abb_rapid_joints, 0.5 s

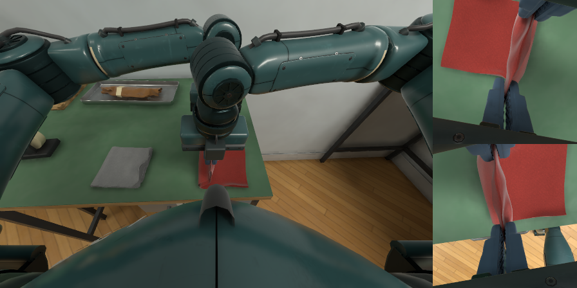R joints 101 17 -87 122 95 -87 102, 309 12 935, 12 8 -99, 7 -99 -7, 5. L joints 96 14 -86 95 100 -100 -95, 399 9 934, -8 8 -99, -5 100 8, 5. Torso joints 305. Base. Head 0 50. Camera 106 0 1229, 64 0 -77, 0 -100 0
T_ROB_R: MoveAbsJ [101.0,16.5,-86.9,121.9,94.5,-87.1,101.9], vmax, fine, tool0;
T_ROB_R: g_MoveTo 4.6;
T_ROB_L: MoveAbsJ [95.8,14.1,-85.8,95.3,100.4,-100.2,-95.0], vmax, fine, tool0;
T_ROB_L: g_MoveTo 4.6;
Set_torso [305.1];
Set_base [0.0,0.0,0.0];
Set_head [0.0,50.0];

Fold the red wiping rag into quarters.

T_ROB_R: MoveAbsJ [100.0,20.3,-88.0,124.9,93.1,-86.0,101.0], vmax, fine, tool0;
T_ROB_R: g_MoveTo 0.0;
T_ROB_L: MoveAbsJ [94.8,10.8,-86.4,92.5,99.3,-99.5,-94.7], vmax, fine, tool0;
T_ROB_L: g_MoveTo 6.4;
Set_base [0.0,0.2,0.0];
Set_head [0.2,49.9];
